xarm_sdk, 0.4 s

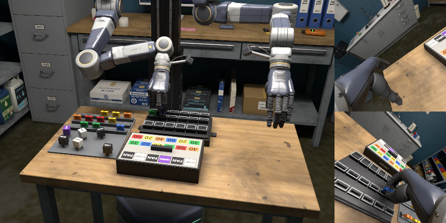R 378 84 971, 4 0 -100, 100 1 4, 3, tips 15 37 124, 24 55 126, 7 56 125, -10 42 56, -22 42 51. L 548 455 1071, 0 -1 -100, -100 -1 0, 96, tips 15 12 123, 21 -106 124, 4 -106 125, -13 -107 122, -28 -104 102. Base. Camera 1526 317 1566, -87 -16 -46, -19 98 0
right.set_servo_cartesian([377.6, 83.6, 970.7, 177.7, 0.0, 90.7])
right.set_gripper_position(31)
right.move_thumb(15.2, 36.9, 124.2)
right.move_index(24.4, 54.8, 125.6)
right.move_middle(6.5, 56.0, 124.9)
right.move_ring(-9.7, 42.1, 55.8)
right.move_little(-22.1, 41.9, 50.7)
left.set_servo_cartesian([547.9, 455.3, 1070.9, 179.8, -0.5, -89.2])
left.set_gripper_position(850)
left.move_thumb(15.1, 12.0, 123.1)
left.move_index(21.1, -105.7, 124.2)
left.move_middle(4.0, -106.2, 125.3)
left.move_ring(-12.5, -106.9, 121.5)
left.move_little(-28.1, -104.4, 102.2)
base.move(0.0, 0.0, 0.0)

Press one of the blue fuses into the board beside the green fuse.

right.set_servo_cartesian([375.9, 83.4, 965.3, 178.8, -0.4, 88.7])
right.set_gripper_position(0)
right.move_thumb(17.4, 59.0, 115.1)
right.move_index(21.0, 42.8, 120.5)
right.move_middle(5.7, 46.6, 120.4)
right.move_ring(-9.7, 42.3, 55.7)
right.move_little(-21.8, 41.9, 50.6)
left.set_servo_cartesian([547.9, 454.9, 1071.0, 179.8, -0.4, -89.2])
